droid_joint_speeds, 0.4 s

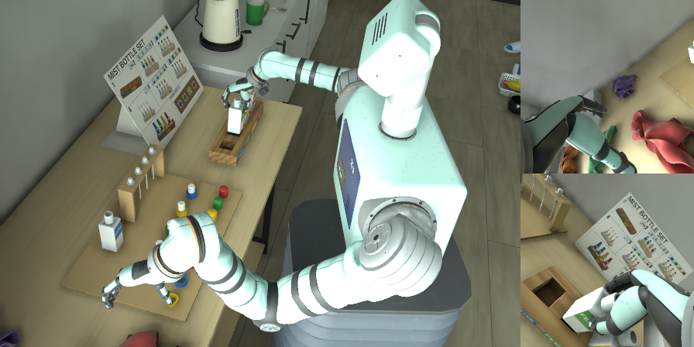R joints -26 55 30 94 81 -63 12, 285 -632 932, 0 0 -100, 96 -29 0, 37, tips 13 13 105, 20 62 105, 6 62 105. L joints 38 -10 16 125 61 -165 61, 454 214 1104, 0 0 -100, -100 0 0, 81, tips 13 10 103, 18 -89 104, 3 -89 105. Torso joints 346. Base. Camera 318 801 1926, -7 -75 -66, -100 2 7

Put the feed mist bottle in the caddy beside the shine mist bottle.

[0.02, -0.03, -0.05, 0.05, -0.21, 0.03, 0.11, 0.73, 0.000, 0.000, 0.000, 0.000, 0.000, 0.000, 0.000, 0.000, 0.000, 0.00, 0.00, 0.00, 0.00, 0.00, 0.00, 0.00, 0.00, 0.000, 0.000, 0.000, 0.000, 0.000, 0.000, 0.000, 0.000, 0.000, 0.000, 0.000, 0.000, 0.000]
